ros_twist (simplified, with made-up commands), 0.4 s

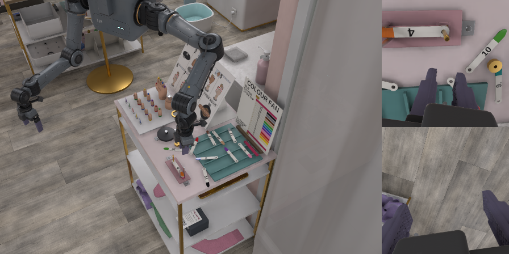R 526 -261 697, 0 0 -100, 0 -100 0, 94. L 385 591 863, -5 -9 -99, -66 -75 10, 24. Base. Camera 1297 1164 2097, -60 -36 -71, -51 86 0

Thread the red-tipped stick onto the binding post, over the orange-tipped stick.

right_twist: {linear: {x: 0.000, y: 0.000, z: 0.000}, angular: {x: 0.00, y: 0.00, z: 0.00}}
right_gripper: {position: 0.094}
left_twist: {linear: {x: -0.052, y: 0.007, z: -0.021}, angular: {x: -0.16, y: -0.12, z: -1.56}}
left_gripper: {position: 0.024}
cmd_vel: {linear: {x: 0.000, y: 0.000}, angular: {z: 0.000}}
